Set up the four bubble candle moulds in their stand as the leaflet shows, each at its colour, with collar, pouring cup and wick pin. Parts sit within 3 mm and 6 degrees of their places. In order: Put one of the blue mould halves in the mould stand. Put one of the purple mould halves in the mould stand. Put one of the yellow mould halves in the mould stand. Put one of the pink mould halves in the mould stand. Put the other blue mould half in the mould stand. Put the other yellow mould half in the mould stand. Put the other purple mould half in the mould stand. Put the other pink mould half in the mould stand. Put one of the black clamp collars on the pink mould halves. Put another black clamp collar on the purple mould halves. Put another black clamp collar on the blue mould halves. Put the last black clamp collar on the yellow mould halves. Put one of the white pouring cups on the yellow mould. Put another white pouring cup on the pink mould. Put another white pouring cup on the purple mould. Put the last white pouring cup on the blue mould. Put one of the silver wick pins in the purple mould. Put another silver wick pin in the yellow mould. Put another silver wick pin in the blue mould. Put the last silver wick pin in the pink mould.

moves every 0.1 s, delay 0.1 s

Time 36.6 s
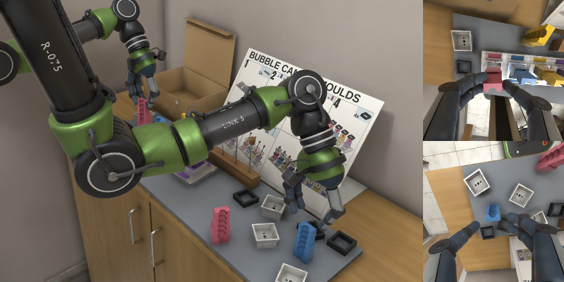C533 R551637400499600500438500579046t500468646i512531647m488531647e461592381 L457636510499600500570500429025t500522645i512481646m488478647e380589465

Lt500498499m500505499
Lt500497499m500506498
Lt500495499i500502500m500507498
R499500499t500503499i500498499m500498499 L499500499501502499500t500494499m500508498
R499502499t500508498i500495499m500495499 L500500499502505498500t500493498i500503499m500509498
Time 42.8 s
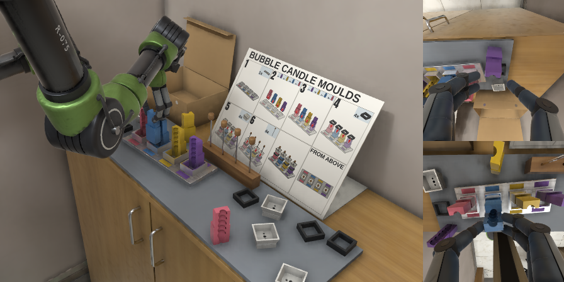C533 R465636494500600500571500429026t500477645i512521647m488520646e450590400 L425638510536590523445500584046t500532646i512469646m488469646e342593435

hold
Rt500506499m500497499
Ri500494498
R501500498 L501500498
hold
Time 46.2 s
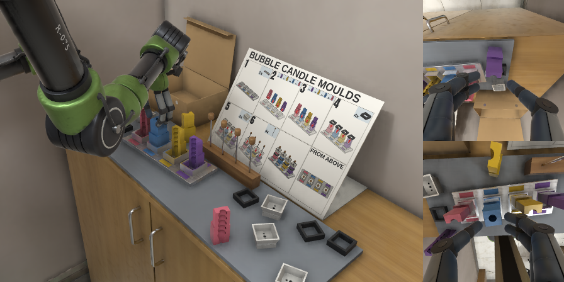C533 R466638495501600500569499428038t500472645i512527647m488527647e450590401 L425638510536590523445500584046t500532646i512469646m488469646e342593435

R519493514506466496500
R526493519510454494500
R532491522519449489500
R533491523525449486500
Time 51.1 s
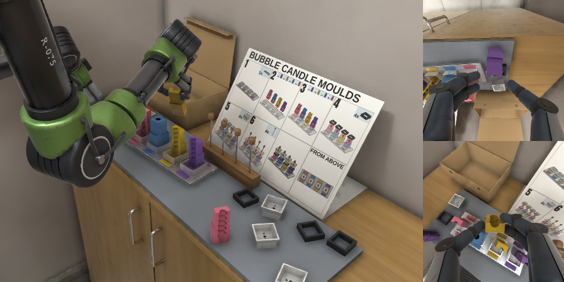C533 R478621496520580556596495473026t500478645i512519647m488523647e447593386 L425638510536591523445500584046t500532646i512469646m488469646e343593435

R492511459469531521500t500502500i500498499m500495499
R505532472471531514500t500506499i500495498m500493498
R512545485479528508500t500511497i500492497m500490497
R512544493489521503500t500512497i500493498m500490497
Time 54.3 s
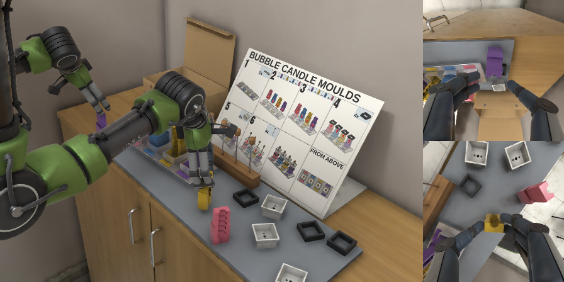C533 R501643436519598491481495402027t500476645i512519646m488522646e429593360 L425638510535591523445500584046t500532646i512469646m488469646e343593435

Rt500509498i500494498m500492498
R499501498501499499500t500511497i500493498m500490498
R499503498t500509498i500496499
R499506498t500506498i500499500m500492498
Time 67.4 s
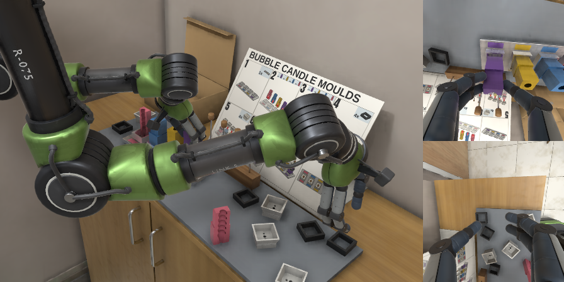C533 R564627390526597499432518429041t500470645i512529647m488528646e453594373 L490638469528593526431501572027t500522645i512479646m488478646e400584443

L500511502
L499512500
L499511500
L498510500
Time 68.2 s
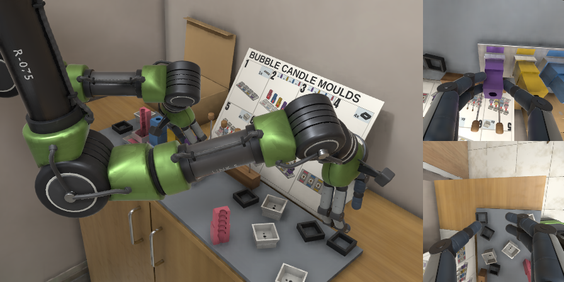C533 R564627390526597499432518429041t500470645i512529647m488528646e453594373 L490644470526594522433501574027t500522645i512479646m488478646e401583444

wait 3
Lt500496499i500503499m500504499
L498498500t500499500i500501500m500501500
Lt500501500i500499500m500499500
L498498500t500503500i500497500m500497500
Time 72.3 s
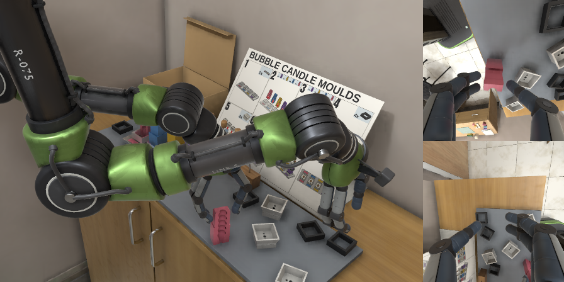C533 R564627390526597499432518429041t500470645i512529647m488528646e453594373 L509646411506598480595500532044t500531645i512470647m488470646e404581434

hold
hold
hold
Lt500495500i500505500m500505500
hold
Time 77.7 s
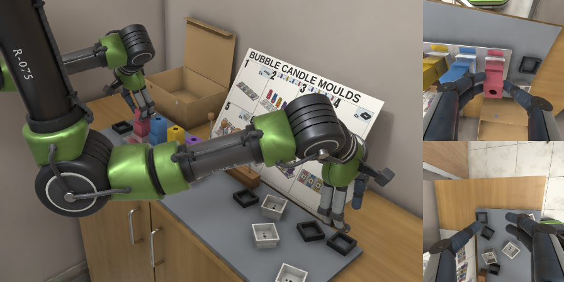C533 R564627390526597499432518429041t500470645i512529647m488528646e453594373 L454643507515598511430502572026t500522644i512480646m488479646e379591454

hold
hold
R499502502500500501500t500495500i500505500m500505500 Lt500491498i500508498m500508498
R501507505500500502500t500491500i500509500m500509500 Lt500497499i500503499m500503499
R506519514500501505500 L498499500t500501500i500499500m500499500
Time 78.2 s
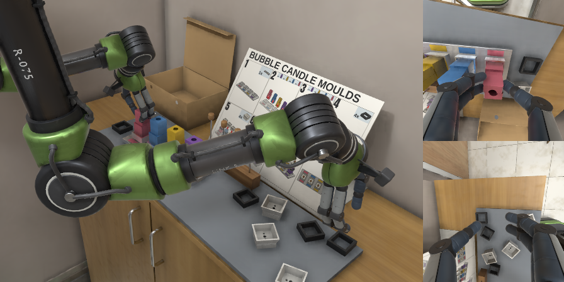C533 R564627390526597499432518429042t500470645i512529647m488529646e453594373 L454644507515598511430502572026t500522644i512480646m488479646e379591454

R512533524501502509500 L499498500t500502500i500498500m500498500
R517546534501502513500 L499495500499500500500t500503500i500497500m500497500
R519554539500502515500 L499489500t500503500i500496500m500496500
R518551537500502514500 L496477501500500500500i500497500m500497500
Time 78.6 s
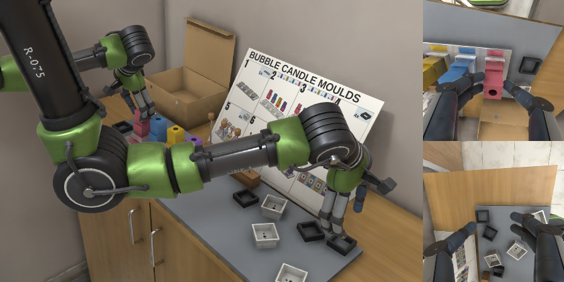C533 R568637397517599500430512430058t500462645i512537646m488537646e460592374 L454643507515598511430502572031t500525645i512477646m488476646e379591454

R514542530500502511500 L491467504501499499500i500497500
R508527520501501507500 L479464509503498497500t500501500i500498500m500499500
R503514511501501504500 L466465515505496494500t500502500i500498500m500499500
R500505505 L452466521507494492500m500499500
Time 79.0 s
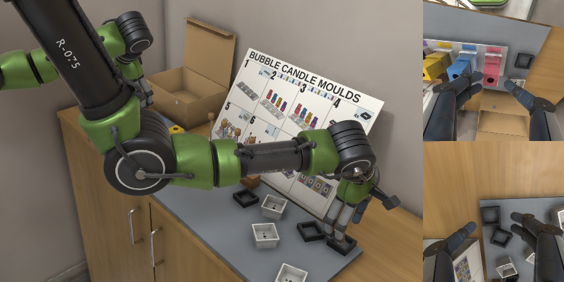C533 R573653408502600500427501431058t500462645i512537646m488537646e475588379 L452634509516598512430503571036t500527645i512474646m488474646e377592453

L442465526508492491500
L437463529509492491500t500501501
L436462530510491491500
L436462531511491491500
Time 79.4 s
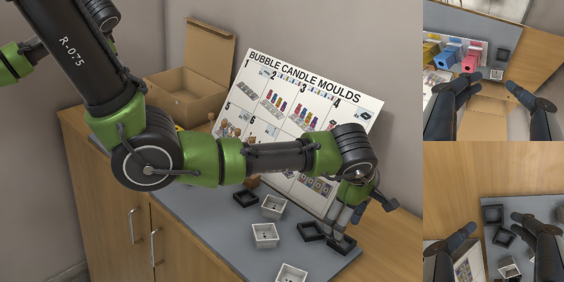C533 R574654409500600500427500432058t500462645i512537646m488537646e477587379 L435622517524595521425505566039t500529645i512473646m488473647e365594449

L437464530511491491500
L444468526510493492500
L453473521508494494500
L468482514506496496500
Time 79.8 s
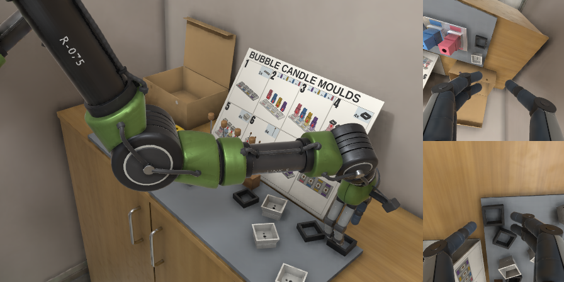C533 R574654409500600501427500432058t500462645i512537646m488537646e477587379 L414610528532588534419506559039t500529646i512473646m488473647e355595443

L481489508504497498500
L491495504
hold
hold
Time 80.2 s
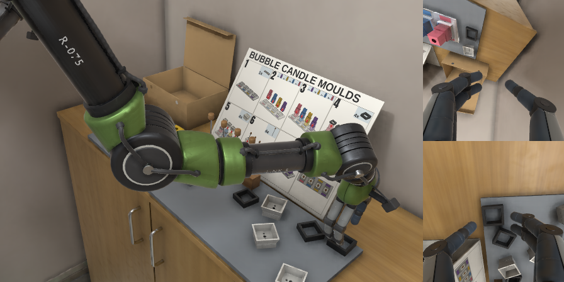C533 R574654409500600500427500432058t500462645i512537646m488537646e477587379 L406605533534585540417506556039t500529646i512473646m488473647e353594440

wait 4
L499500499
hold
hold
R500501499t500502500i500498500m500499500 L499500499
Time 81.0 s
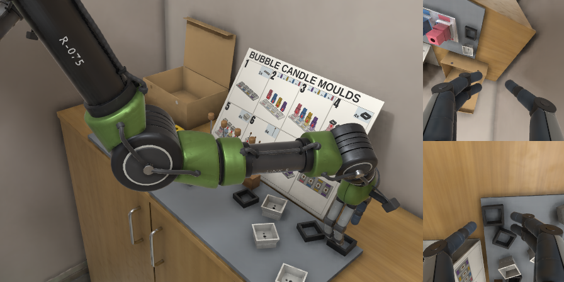C533 R574654409500600500427500432058t500462645i512537646m488537646e477587379 L406605533534585540417506556039t500529646i512473646m488473647e353594440

R500503499499499500500t500507500i500495500m500495500
R499509499t500503500i500498500m500498500
R499513500t500508499i500494499m500493499
R498517500t500498500i500501500m500501500
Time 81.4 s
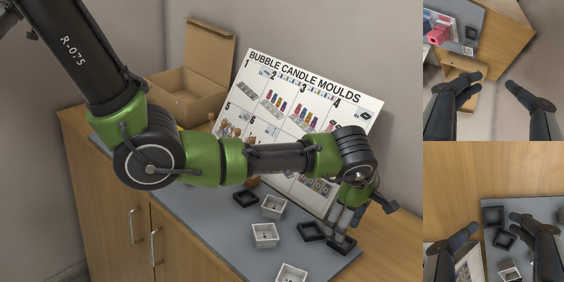C533 R574656409500600500428500431051t500466645i512534647m488534646e477587380 L406605532534585541417506556039t500529646i512473646m488473647e353594440

R499517500
R499514500t500495501
R499509500
hold
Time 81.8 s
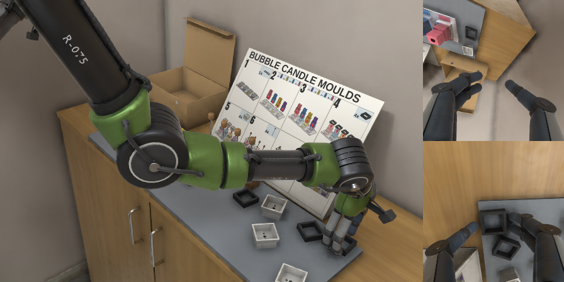C533 R574662409500600499428500431053t500464645i512535646m488535646e479586380 L406605533534585540417506556039t500529646i512473646m488473647e353594440

R499501499
hold
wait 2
Rt500504500i500496500m500496500
Rt500505500i500495500
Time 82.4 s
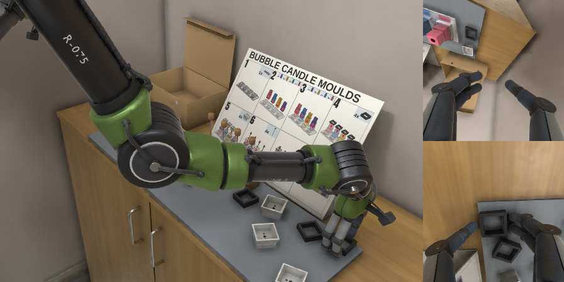C533 R574663409500600500428500431054t500463645i512535646m488535646e479586380 L406605533534585540417506556039t500529646i512473646m488473647e353594440

Rt500505500m500495500
Rt500505500i500495500m500496500
Ri500498500m500498500
Rt500512497i500491498m500492498
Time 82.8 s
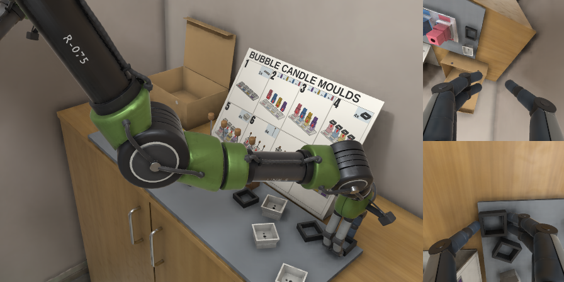C533 R574663409500600500428500431044t500469646i512530647m488530646e479586380 L406605533534585540417506556039t500529646i512473646m488473647e353594440

Rt500519494i500486496m500486497
Ri500485496m500485497
R499498500t500516495
R498493500t500514496i500486497m500487497
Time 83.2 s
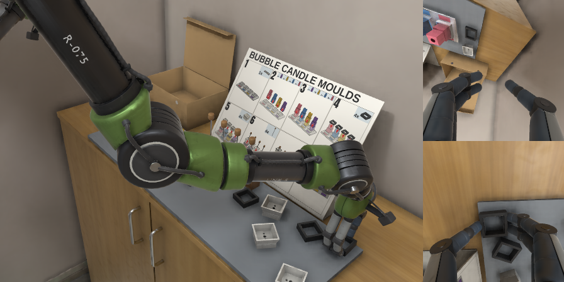C533 R574663409500600500428500431040t500472644i512529646m488529646e479586380 L406605533534585540417506556039t500529646i512473646m488473647e353594440

R497486500500498500500t500513496i500487497m500488497
R491472503500492500500t500512497
R483461506500482500500i500488498m500489498
R470461512500467500500i500489498
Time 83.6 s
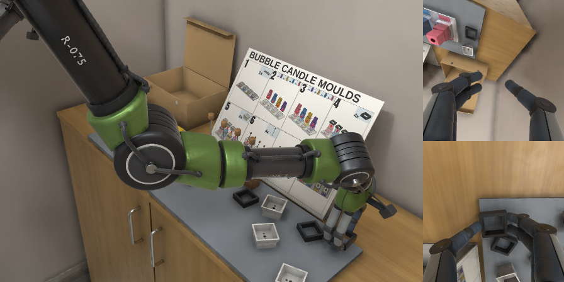C533 R573657410500600500431500428040t500472645i512529646m488529646e478587380 L406605533534585540417506556039t500529646i512473646m488473647e353594440

R458469517500454499500
R449478522500444497500t500511498m500490498
R444484525501438495500
R441488527501436493500t500510498i500490498
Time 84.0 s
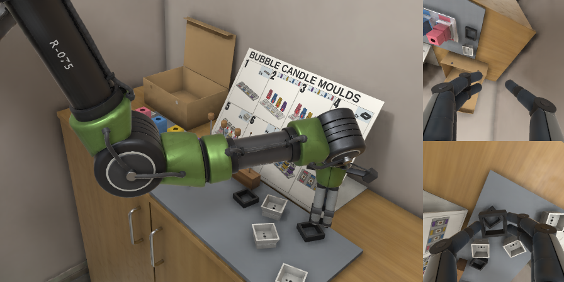C533 R559647416503600499477500403040t500471645i512529646m488529646e471589379 L406605532534585541417506556039t500529646i512473646m488473647e353594440

R440489529500436491500m500491498
R440490530500437487500t500510498i500491498m500492498
R441489531499438484500t500509498i500492498
R442490531499439481500m500493498
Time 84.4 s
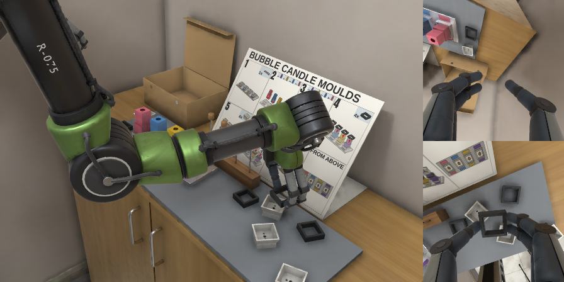C533 R541643426515599505548497413040t500471645i512529646m488529646e461592379 L406605533534585540417506556039t500529646i512473646m488473647e353594440

R444490531499440479500
R447491530498441477500
R450491529497441475500
R454492527496441474500
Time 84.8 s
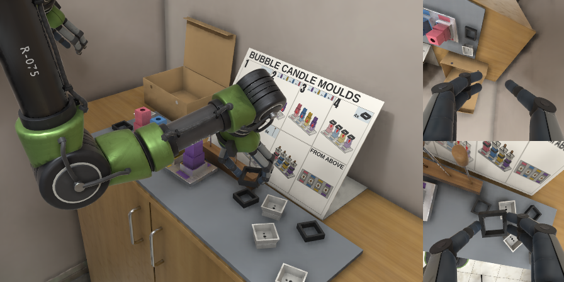C533 R523640437533593519590476464041t500471645i512529646m488529646e449594377 L406605533534585540417506556039t500529646i512473646m488473647e353594440

R457492526494441474500
R461492526492441474500
R463492526491440474500
R465493525489440475500
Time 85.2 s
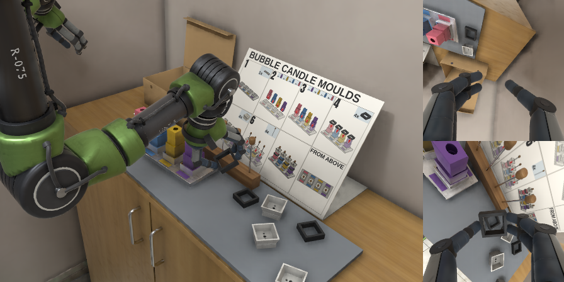C533 R509637447541583538580448529041t500471645i512529646m488529646e440595372 L406605533534585540417506556039t500529646i512473646m488473647e353594440

R467493524487439475500
R468492525485439476500
R469492526483439477500
R469492528482440477500
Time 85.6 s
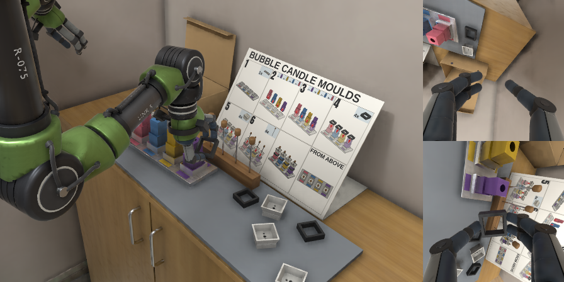C533 R498635457532580551523441578041t500471645i512529646m488529646e439595370 L406605533534585540417506556039t500529646i512473646m488473647e353594440

R468492529480441478500
R467491531478442479500
R466490534477443481500
R464489537476443483500
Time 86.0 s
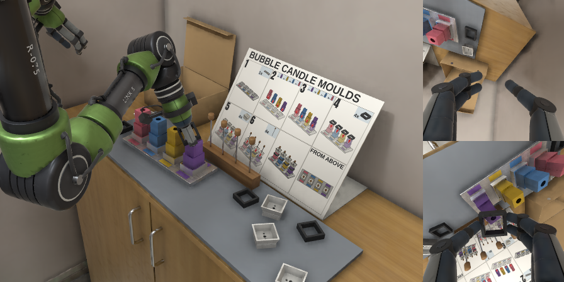C533 R488632467517586548452465581041t500471645i512529646m488529646e441595374 L406605533534585540417506556039t500529646i512473646m488473647e353594440

R462489540475444485500
R460489544475444487500
R460488547476443490500
R460488550477442493500
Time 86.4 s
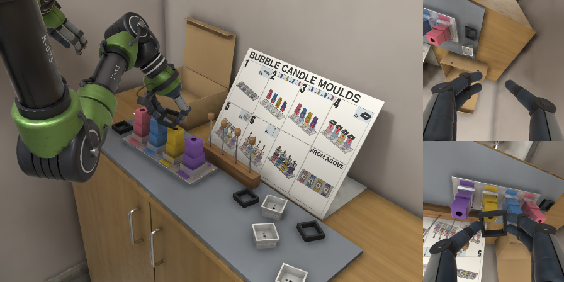C533 R475629482507596528408495538041t500471645i512529646m488529646e443593387 L406605533534585540417506556039t500529646i512473646m488473647e353594440

R461488550479441495500
R463492549483440497500
R466499546488441498500
R472513538493449499500
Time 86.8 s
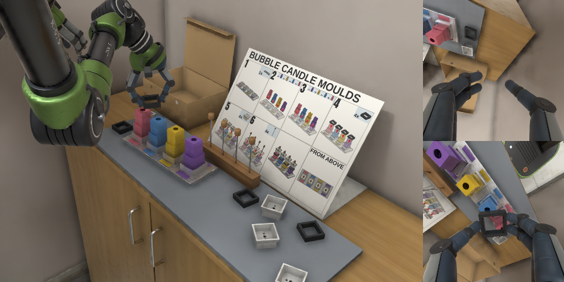C533 R462626499501600505405502470041t500471645i512529646m488529646e442589404 L406605533534585540417506556039t500529646i512473646m488473647e353594440

R480524529497460500500
R488526517499475501500
R494521507500486501500
R498512501
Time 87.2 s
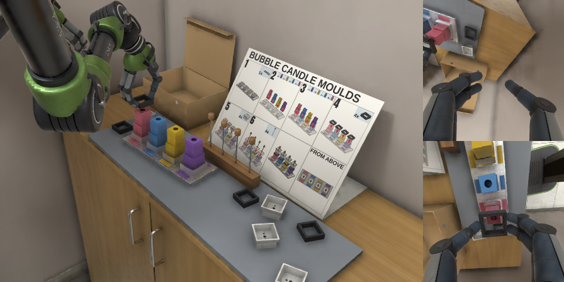C533 R456633509500600499427500432041t500471645i512529646m488529646e441586411 L406605533534585540417506556039t500529646i512473646m488473647e353594440

hold
hold
hold
hold
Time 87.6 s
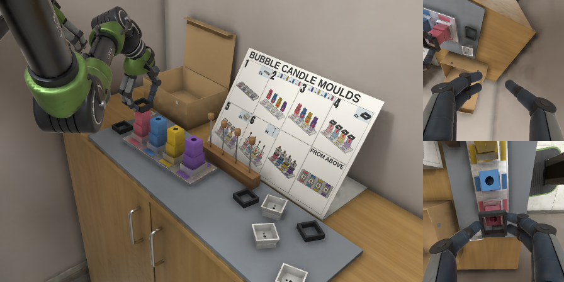C533 R455635509500600500429500430041t500471645i512529646m488529646e441586411 L406605533534585540417506556039t500529646i512473646m488473647e353594440

R500500499
hold
R501502498500499500500
R502504498
R502509497
R501514498
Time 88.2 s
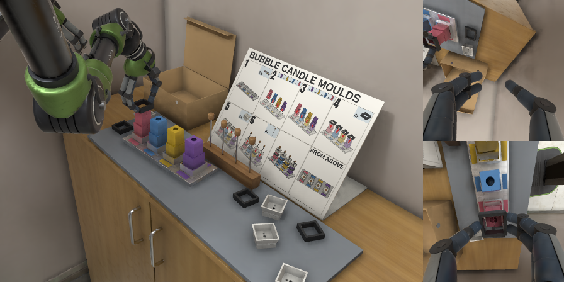C533 R456636509500600500429500429041t500471645i512529646m488529646e441586410 L406605533534585540417506556039t500529646i512473646m488473647e353594440

R500518498
R500519499
R500519498
R500518499500499500500t500510498i500491498m500492498
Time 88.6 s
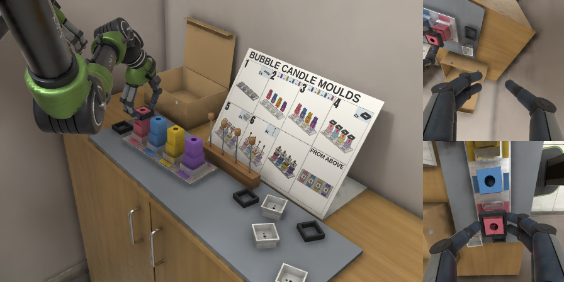C533 R456642509500600500430499429041t500471645i512529646m488529646e441587410 L406605533534585540417506556039t500529646i512473646m488473647e353594440

R500514498
R500510499
hold
hold
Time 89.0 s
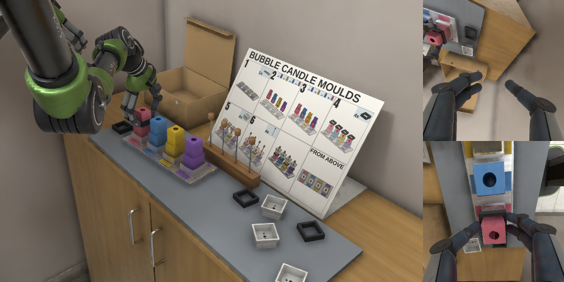C533 R456647509500600499430499428041t500471645i512529646m488529646e441586410 L406605533534585540417506556039t500529646i512473646m488473647e353594440

hold
Rt500507499i500493499m500494499
R500499499t500502500i500498500m500498500
Rt500499500i500501500m500501500
Rt500498500i500502500m500502500
R500496499t500497500i500503500m500503500
R500490498t500496500i500504500m500504500
R500475498500501500500t500493500i500507500m500507500
